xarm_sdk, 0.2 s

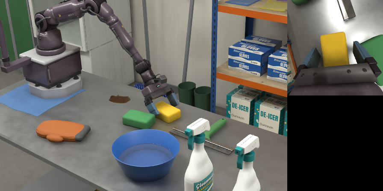R 569 60 40, 63 -10 -77, -16 -99 0, 94. Camera 1571 -1219 926, -58 67 -45, 77 64 -5
arm.set_servo_cartesian([568.7, 60.0, 39.8, -179.8, -40.0, -9.4])
arm.set_gripper_position(850)

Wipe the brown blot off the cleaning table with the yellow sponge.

arm.set_servo_cartesian([573.1, 60.8, 32.7, -179.8, -40.1, -9.3])
